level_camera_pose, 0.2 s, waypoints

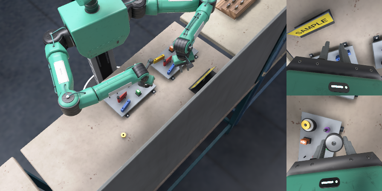R -63 1427 854, 10 96 26, 93 0 -37, 49. L 156 1408 927, 12 99 -4, -97 11 -21, 28. Camera 2420, -5 88 48, 100 6 0
R484857463510596526593500463049 L539852482512599496403511479028

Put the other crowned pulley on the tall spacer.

R482857473508596527596500473045 L564852483516599495413512451028
